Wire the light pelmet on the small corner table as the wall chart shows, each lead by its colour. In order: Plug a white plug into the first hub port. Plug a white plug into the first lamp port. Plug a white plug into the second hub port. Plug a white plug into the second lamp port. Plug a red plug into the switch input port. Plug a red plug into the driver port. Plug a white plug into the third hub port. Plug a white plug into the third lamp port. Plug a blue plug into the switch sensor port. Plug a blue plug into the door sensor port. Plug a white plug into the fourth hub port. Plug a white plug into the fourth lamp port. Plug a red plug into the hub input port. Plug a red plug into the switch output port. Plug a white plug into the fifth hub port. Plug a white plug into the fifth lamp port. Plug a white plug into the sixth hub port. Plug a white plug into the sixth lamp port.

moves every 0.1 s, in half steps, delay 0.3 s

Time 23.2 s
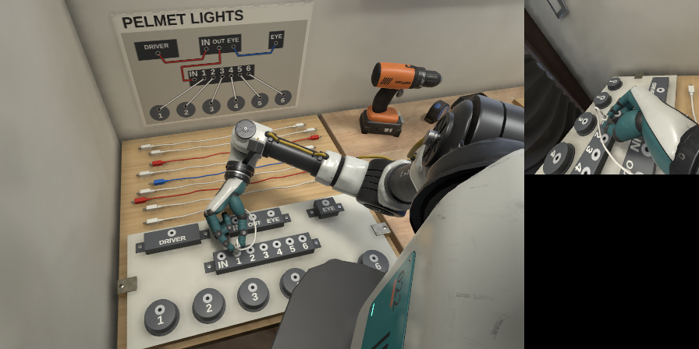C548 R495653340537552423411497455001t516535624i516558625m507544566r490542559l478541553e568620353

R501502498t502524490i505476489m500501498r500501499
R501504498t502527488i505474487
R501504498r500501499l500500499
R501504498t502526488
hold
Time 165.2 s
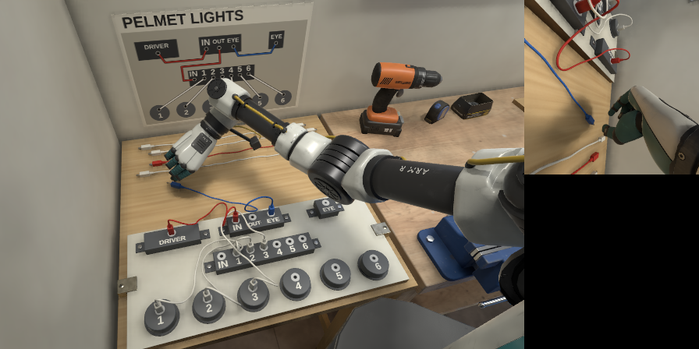C548 R456654389438577513472494404010t515529624i515564625m507543574r490540566l479539559e543604349

hold
hold
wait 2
R504494495
hold
hold
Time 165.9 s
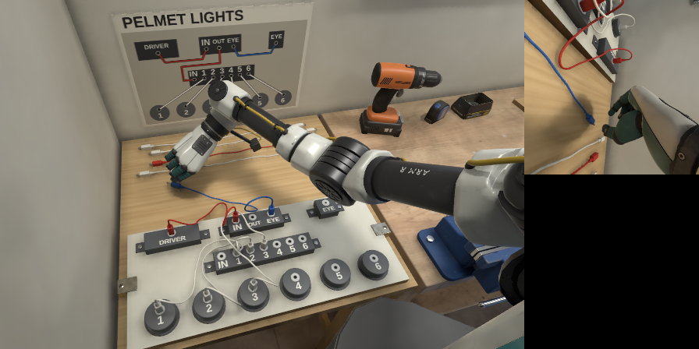C548 R456654389437576514473495404010t515529624i515564625m507543574r490540566l479539559e543605349

hold
R497514501
R493530501500498500500
R492542499
R495542498
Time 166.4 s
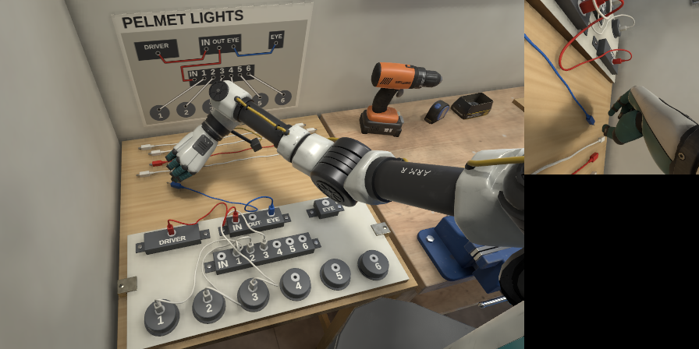C548 R457654389437576514473495404010t515529624i515564625m507543574r490540566l479539559e544605349

R501536498
R502520496
R502508495
hold
hold
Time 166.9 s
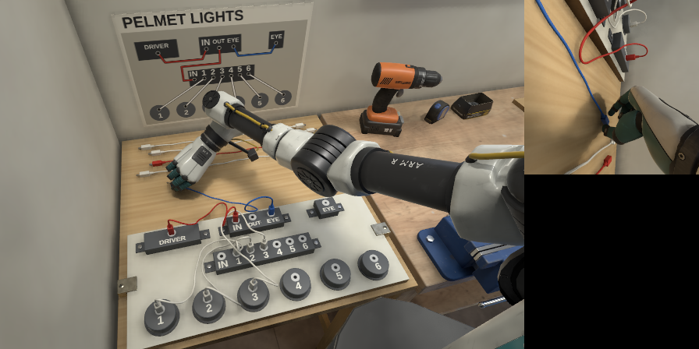C548 R455665390436576513474495404010t515529624i515564625m507543574r490540566l479539559e535599349

hold
hold
hold
R504494495
hold
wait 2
